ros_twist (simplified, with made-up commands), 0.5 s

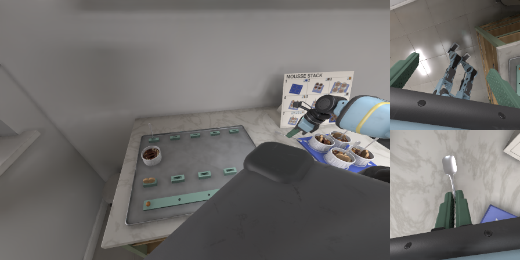R 229 -736 59, 29 3 -96, 12 -99 1, 5. L 303 332 335, -1 0 -100, 49 -87 -1, 110. Base. Head -39 42. Camera 149 -53 538, 57 -47 -67, -64 -77 0

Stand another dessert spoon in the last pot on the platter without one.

right_twist: {linear: {x: 0.038, y: 0.036, z: 0.035}, angular: {x: -0.11, y: 0.34, z: 0.61}}
right_gripper: {position: 0.000}
left_twist: {linear: {x: 0.000, y: 0.000, z: 0.000}, angular: {x: 0.00, y: 0.00, z: 0.00}}
left_gripper: {position: 0.110}
cmd_vel: {linear: {x: 0.000, y: 0.000}, angular: {z: 0.000}}
head: {pan: 0.00, tilt: 0.00}
